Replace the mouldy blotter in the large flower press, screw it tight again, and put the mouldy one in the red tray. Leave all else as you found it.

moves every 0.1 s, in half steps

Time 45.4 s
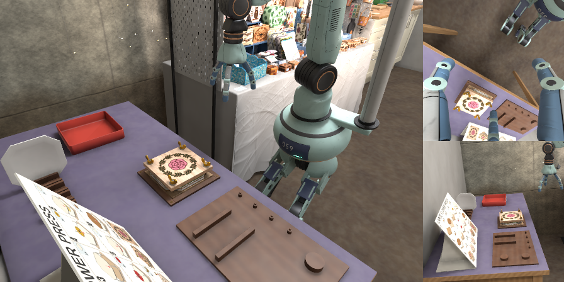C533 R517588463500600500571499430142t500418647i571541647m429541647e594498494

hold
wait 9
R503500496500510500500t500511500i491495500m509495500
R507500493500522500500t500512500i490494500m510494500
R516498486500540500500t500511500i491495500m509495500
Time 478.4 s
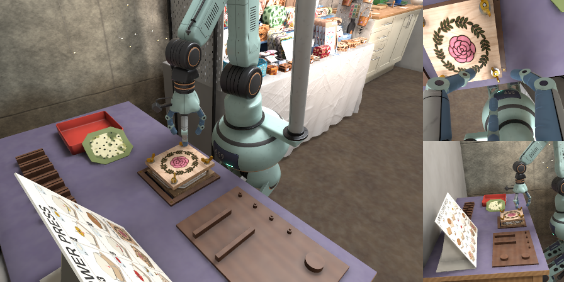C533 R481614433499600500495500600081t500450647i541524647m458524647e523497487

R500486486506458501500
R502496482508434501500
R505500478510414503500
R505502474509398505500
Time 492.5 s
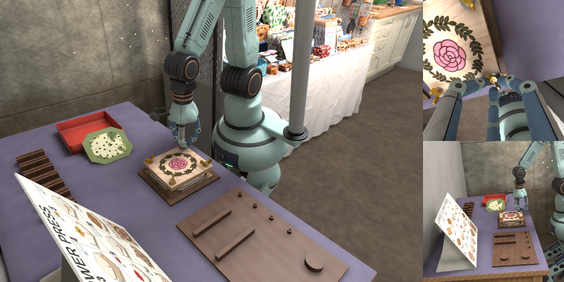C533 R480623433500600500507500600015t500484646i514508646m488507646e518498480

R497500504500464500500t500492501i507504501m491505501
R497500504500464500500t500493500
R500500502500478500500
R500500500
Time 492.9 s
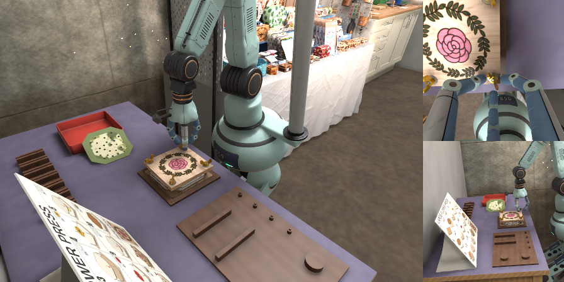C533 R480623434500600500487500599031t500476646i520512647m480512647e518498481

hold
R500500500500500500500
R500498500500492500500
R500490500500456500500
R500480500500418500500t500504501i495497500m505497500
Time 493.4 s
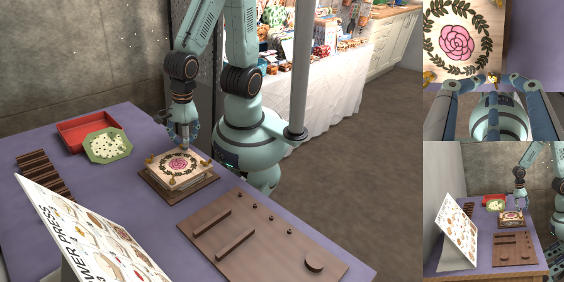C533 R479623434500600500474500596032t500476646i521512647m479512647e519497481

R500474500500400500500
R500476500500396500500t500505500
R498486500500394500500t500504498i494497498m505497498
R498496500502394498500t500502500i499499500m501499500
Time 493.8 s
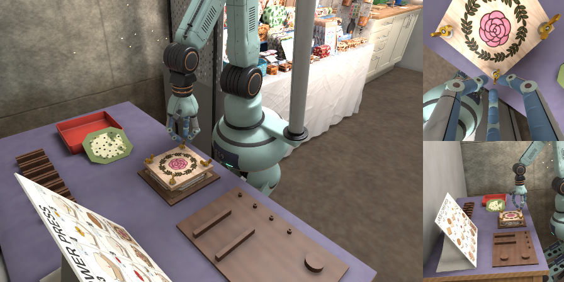C533 R479618434500600499414500551021t500481647i515509647m484509647e522497484

R496500497502394498500t500501500
R495500495500394500500
R493500495500394500500
R491500493500396500500
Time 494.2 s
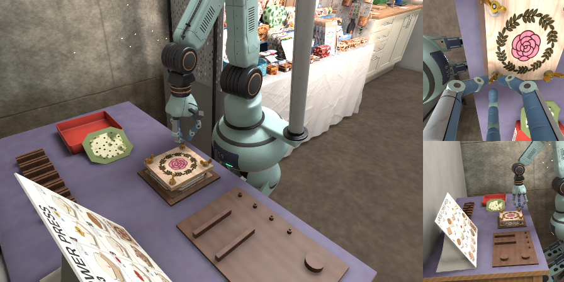C533 R478618433500600500403500476019t500482647i515509647m484509647e521497483

R491500493500394500500
R493500493500396500500
R493500495500394500500
R495500495502396500500
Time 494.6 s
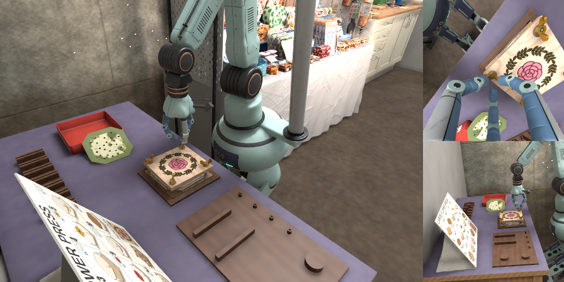C533 R477618432500600500449500414019t500482647i515509647m484509647e520497482

R496500497502396500500
R496500497500402500500
R498500498500438500500
R500500500500478500500
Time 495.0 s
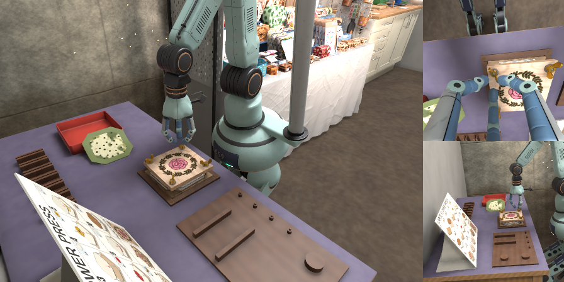C533 R476618431500600500511500401019t500482647i515509647m484509647e519497481

hold
R500500500
hold
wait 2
R500512500500508500500
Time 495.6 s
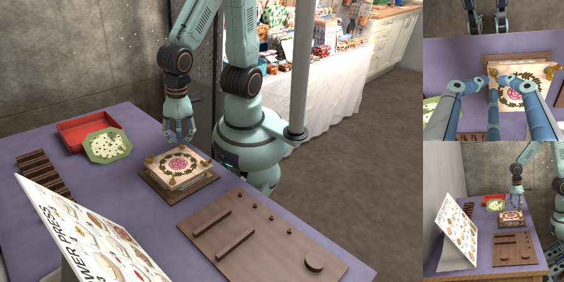C533 R476618431500600500513500401019t500482647i515509647m484509647e519497481

R502522502500514500500
R502524502500516500500
R502520500500514500500
R502512500500510500500
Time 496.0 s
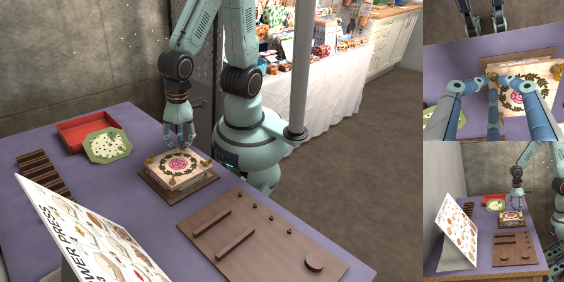C533 R476623431500600500502500400019t500482647i515509647m484509647e517498478

hold
hold
R498502502500534500500
R497502504500564500500
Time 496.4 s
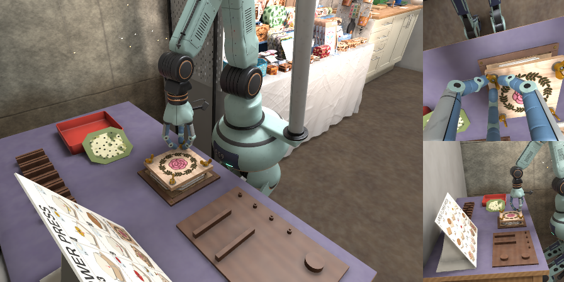C533 R476623432500600500497500400019t500482647i515509647m484509647e516498478

R499502504500556500500
R499500504500536500500
R500500502500526500500
R500500502500524500500i500500499
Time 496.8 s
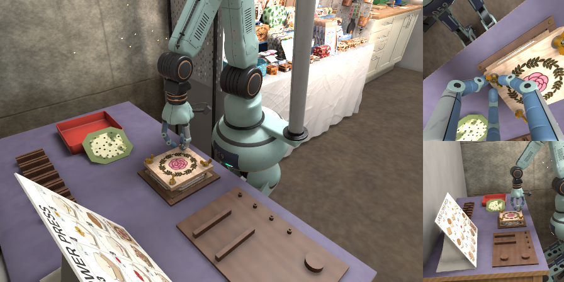C533 R476623432500600500459500409020t500482646i516509647m484509647e516498478

R500500502500526500500
R502500502500528500500
R501500504500530500500
R499500504500532500500
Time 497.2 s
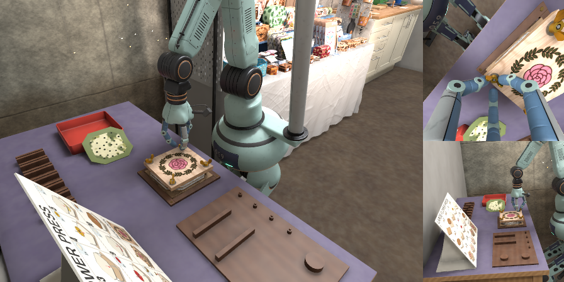C533 R476623433500600500441500419020t500483646i517509647m484509647e517498478

R502500502500536500500i498500499
R502500502500540500500i497500499
R501500504500544502500t500499501i496500499
R503500504500544502500
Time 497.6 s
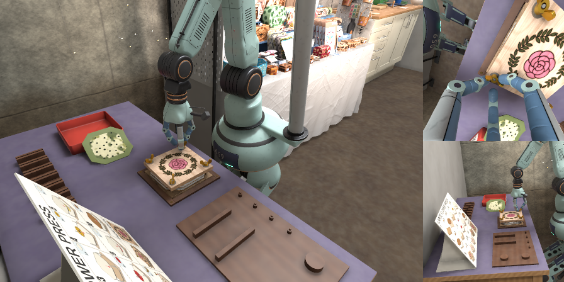C533 R476623434500600500423500436021t500483646i518509647m484509647e517498479

R504500503500546500500i495500499
R504500503500548500500i494500499
R504500503500548500500t500498500i494500498
R504502503500546500500i493500498
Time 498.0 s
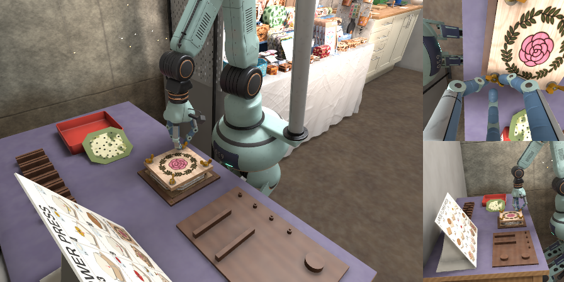C533 R477623434500600500404500470021t500483647i518509647m484509647e518498480

R502502502500546500500
R504500503500548500500i493500498
R504500503500548500500i492500498
R504500503500546500500
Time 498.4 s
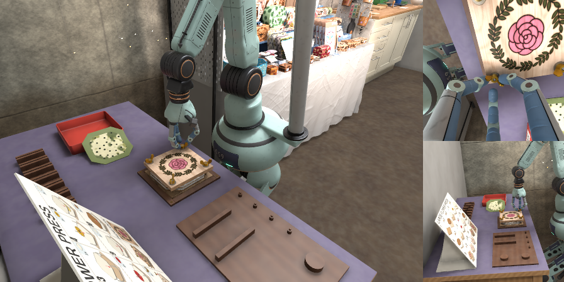C533 R477623435500600500400500505021t500482646i518509647m484509647e518498480

R504500503500546500500t500498501i491500497
R504500501500548500500i490500497
R504500501500548500500
R504500501500546500500t500499500i489500496
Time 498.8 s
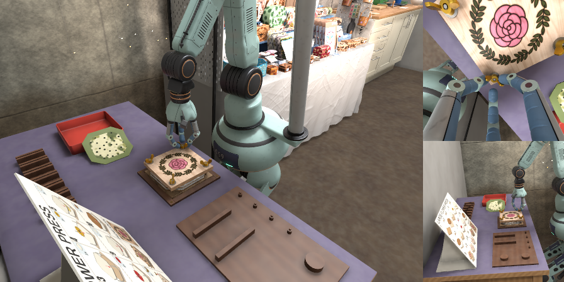C533 R478623435500600500408500539022t500481647i518509647m484509647e518498480

R504500501500546500500
R504500501500548500500i488500496
R504500501500548500500
R504500501500548500500
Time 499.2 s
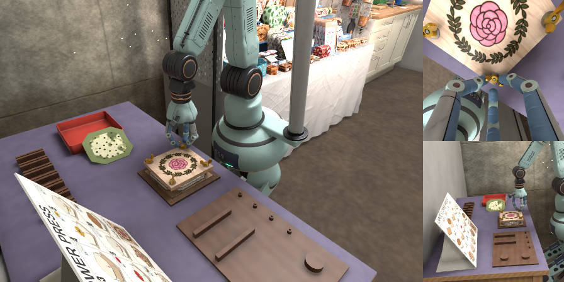C533 R479623435500600500427500568022t500481647i518509647m484509647e518498481

R504500501500546500500t500501500i487501496
R506500501500546500500i487501495
R506500499500548500500
R504500499500548500500i486501495
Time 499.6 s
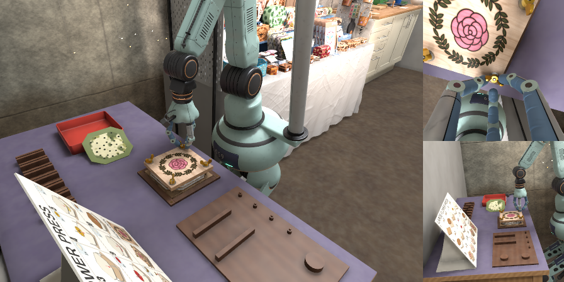C533 R480623434500600500454500589022t500482647i518509647m484509647e519498481

R504500501500548500500
R504500501500548500500
R504500499500546500500i485501495
R504500499500548500500i484501494
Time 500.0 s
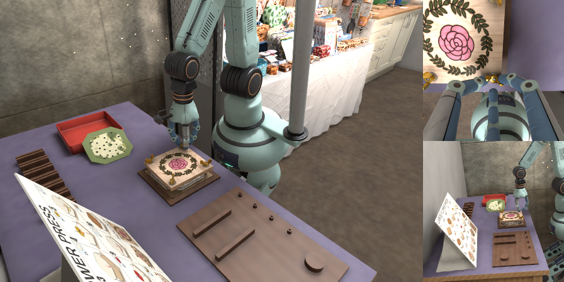C533 R480623434500600500487500599022t500482647i518509647m484509647e519498481

R502500498500548500500
R502500498500546500500i483501494
R502500498500536500500
R502500500500524500500i482501494
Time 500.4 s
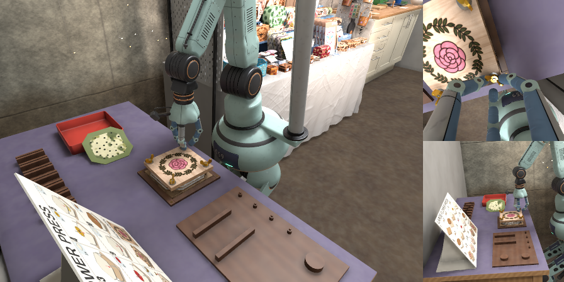C533 R480623433500600500518500598022t500482647i518509647m484509647e518498481

R502500500500518498500t500501500i482501493
R502500500500516498500
R502500500500516500500i481502493
R502500500500516500500t500501499i481502492
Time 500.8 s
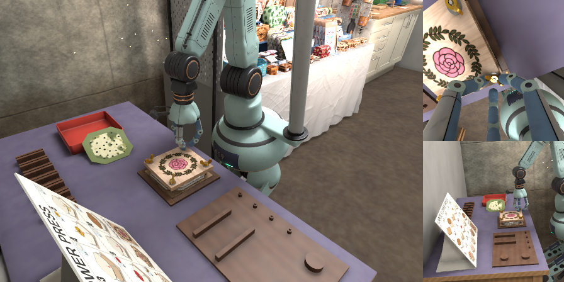C533 R480623433500600500529500596021t500482647i518509647m484509647e518498481

Ri480502492
R502500502
Ri480502492
hold
Rt500502500i488501496m501500500
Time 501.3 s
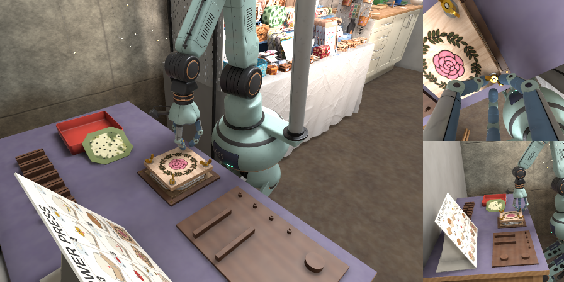C533 R480623433500600500533500595021t500482646i518509647m484509647e518498480

R502500502500494500500t500502499i492499497m504498498
R501500504500484500500i494499498
R501500504500476500500i495499498
R501500504500470498500m501500500
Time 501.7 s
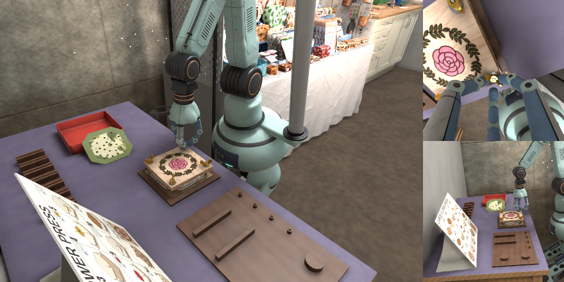C533 R480623433500600500522500597018t500482646i518508647m488507645e518498481

R499500504500464498500t500499500i497500499m498501501
R500500502500462500500t500495500i501503499m494504501
R499500504500458500500t500493501i504504500m492505501
R499500504500456500500i505504500m493504501
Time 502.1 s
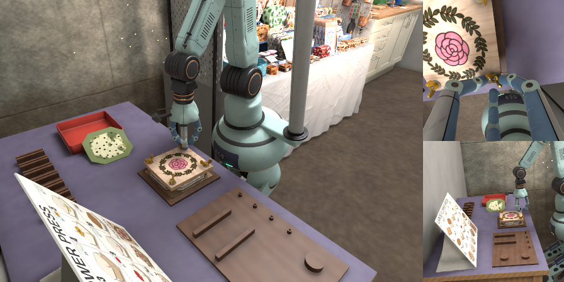C533 R480624434500600500494500600024t500479646i518510646m484510646e518498481

R498500502500470500500
Ri501501500
Rt500499500
hold
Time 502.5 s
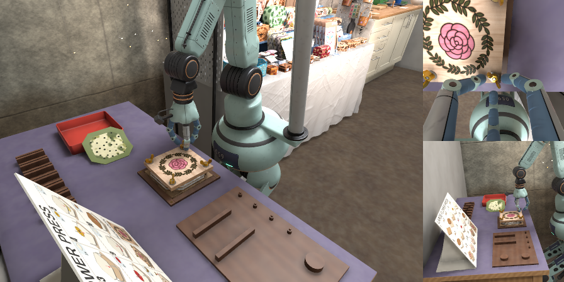C533 R480624434500600500481500598032t500476647i521512646m480512647e519498481

R500498500500494500500
R500490500500456500500
R500480500500418500500t500505500i496498500m504497500
R500474500500400500500
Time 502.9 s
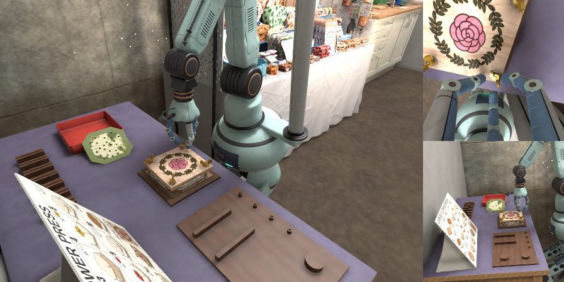C533 R480621434500600500451500587031t500476646i520512646m480512647e520497482

R500476500500396500500i496498500m505497500
R498486500500394500500t500503499i496498499m504498498
R498496498502394500500t500511495i486492493m515492492
R497500496502394500500t500504499i495497498m505497498
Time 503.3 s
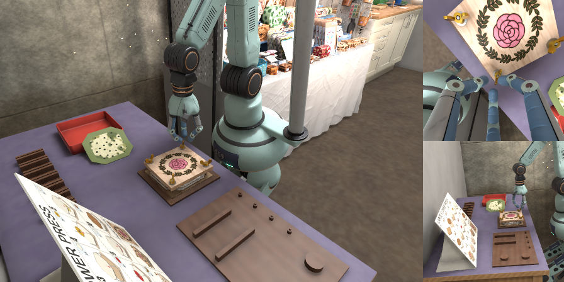C533 R480618434500600500404500528016t500483645i514508645m487507645e522497484

R495500495500392500500t500509496i489493494m512493494
R493500495500394500500t500495503i506504504m492504504
R491500495500394500500
R491500493500394500500
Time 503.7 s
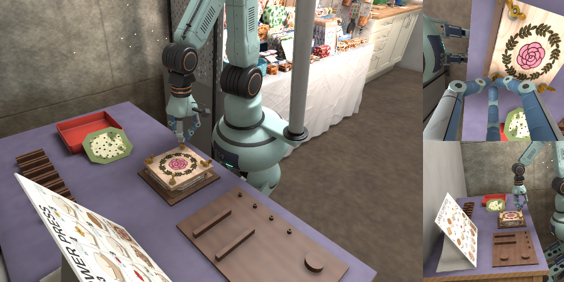C533 R479618433500600500413500451012t500485645i512507645m489506645e521497483

R491500493500394500500m496503502
R493500495502394500500
R495500495502396500500i501500500
R497500496500396500500
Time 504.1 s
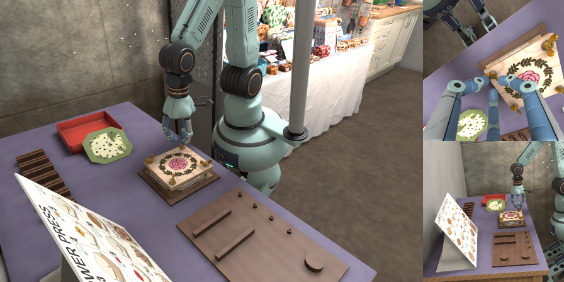C533 R477618432500600500472500404019t500482647i515509647m485509646e519497482

R496500497500400500500
R498500500500436500500
hold
hold
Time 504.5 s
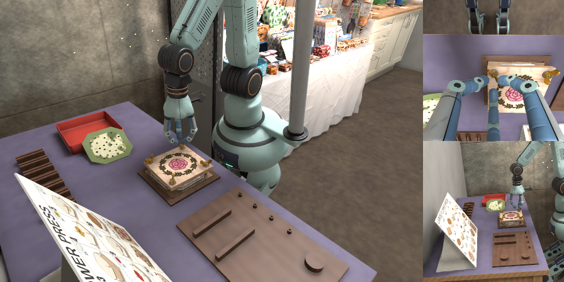C533 R476618431500600500519500402020t500482647i515509646m485509646e519497482

R500500500500500500500
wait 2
R500512498500498500500
R500522498500496500500
R502524500502494500500
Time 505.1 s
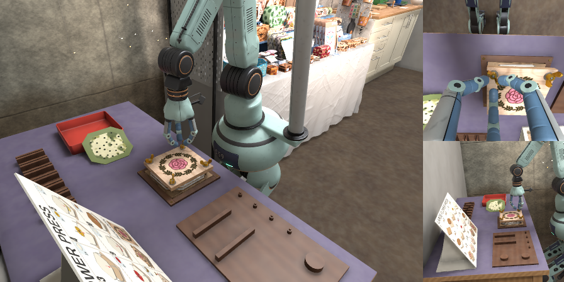C533 R477620431500600500521500402020t500482647i515509646m485509646e518498480

R502518500
R502510500500498500500
hold
hold
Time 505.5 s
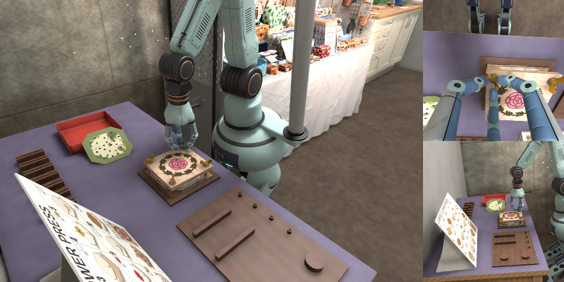C533 R477623431500600500523500403020t500482647i515509646m485509646e516498478

R498502502500534500500
R496504503500566500500
R496504503500558500500
R498502502500536500500
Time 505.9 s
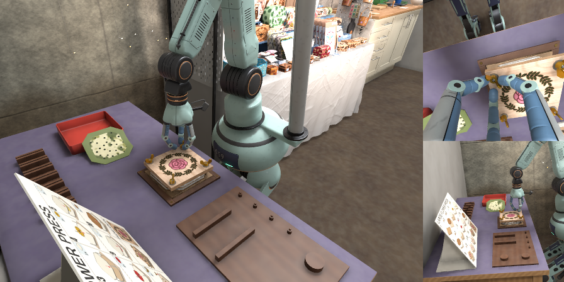C533 R476624432500600500491500400019t500482646i515509646m485509646e516498478

R500500502500526500500
R502500502500524500500t500499500
R502500502500524500500
R502500502500528500500
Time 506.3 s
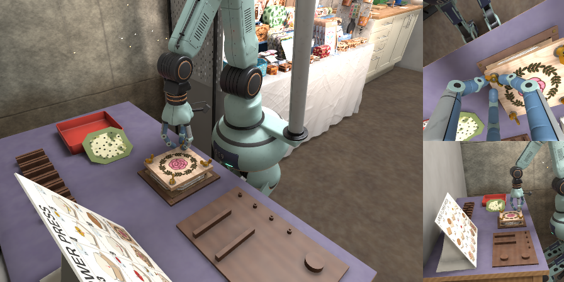C533 R476623432500600500472500404021t500483646i518509647m485509646e516498478

R502500502500530500500i497500499
R504500503500532500500t500499501i495501499
R504502503500538500500
R506502503500540500500t500498501i492501498
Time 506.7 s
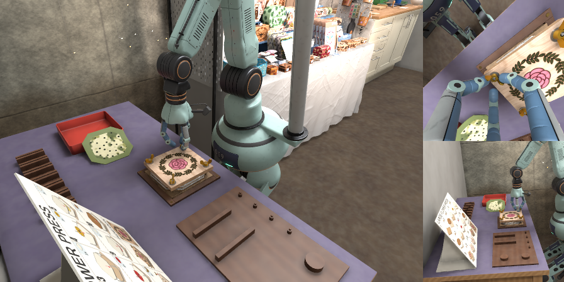C533 R475623433500600500450500413022t500483646i521508648m485509646e516498478

R506502503500532500500i491501498
R506502501500524500500t500497501i489501497
R506502499500520500500i487501497
R506502497500518500500t500495502i485501496
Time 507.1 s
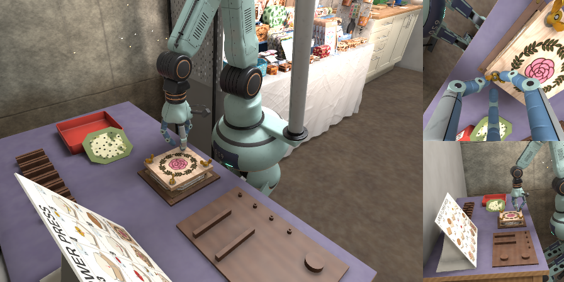C533 R475623434500600500436500423023t500484646i524507648m485509646e517498479

R502500498500498500500i483500496
Rt500494502i480503495
Ri479503494
Rt500494502i480501494
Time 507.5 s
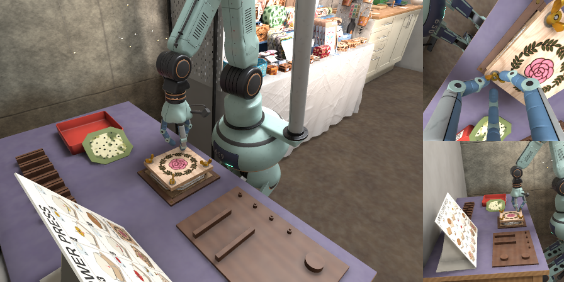C533 R475623434500600500437500422023t500484646i524507648m485509646e517498478

Ri478501493
Rt500498501i483503495m502499500
R502500498502496500500t500501500i487501496m503498499
R502500498502488502500i489501497
R503500496500478502500
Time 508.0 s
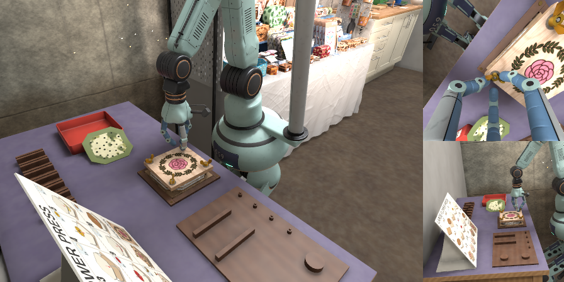C533 R475623433500600500441500419021t500484646i523508648m487508646e517498478

R501500494500472500500i491499497
R501500494500468500500t500499500i492500498m499501500
R499500494500462500500t500496500i496501498m496502500
R501500492500442500500t500493500i500504499m492505501
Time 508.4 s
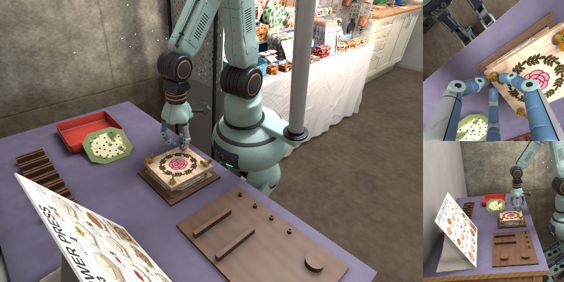C533 R475623432500600500462500407020t500483646i520508647m486508646e516498478

R501500490502424500500t500492500i502504499
R501500494500444500500t500495500
R500500498500476500500
R500500500
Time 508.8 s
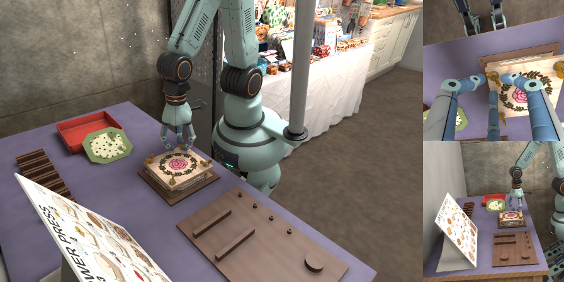C533 R475623431500600500500500400032t500476646i521512646m480512647e516498478

hold
hold
R500492500500504500500
R500482500500506500500t500504500i496498500m504497500
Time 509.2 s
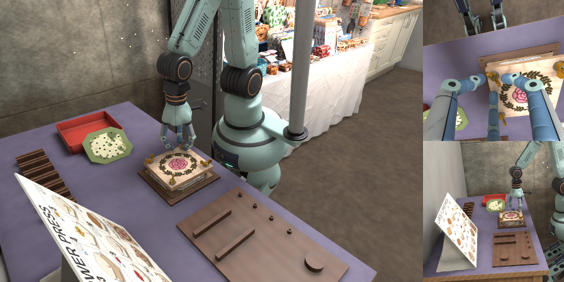C533 R475623431500600500499500400033t500476646i521512646m479512647e516498478

R500476500500506500500
R500476500500508500500t500504500m504497500
R493484493500508500500m501500500
R482494485500508500500t500507497i491495496m509495495
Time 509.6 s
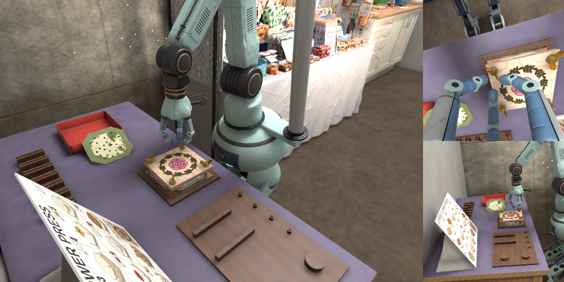C533 R475618430500600500493500400024t500480646i518510646m483509647e518498480

R467500473500508500500t500502500i498499500m501500500
R455500462500508500500t500507497i491495496m510494495
R448500455500508500500t500513494i483490490m518490490
R442500452500508500500t500501500i498499500m502499500
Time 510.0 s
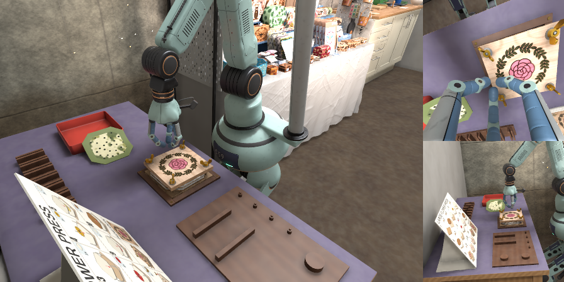C533 R466618423500600500487500401004t500488643i508505642m493504642e511500473

R446500454500508500500t500494503i507504504m491505504
R449500457498508502500t500492504m490506505
R460500466498506502500
R475500478500506500500
